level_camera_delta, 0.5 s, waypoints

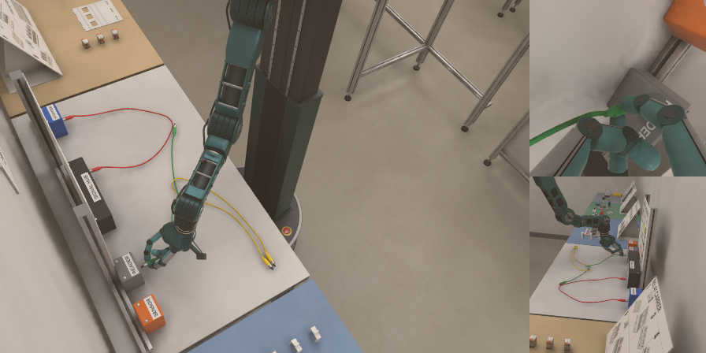R -197 1352 562, -63 66 -40, -56 -75 -36, 20, tips 0 29 107, 11 6 154, -11 6 154. Base. Camera 2256, 8 84 54, 100 -10 0

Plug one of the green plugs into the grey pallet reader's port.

R490501494500501499485t500500500i489493494m511493494 B500500500
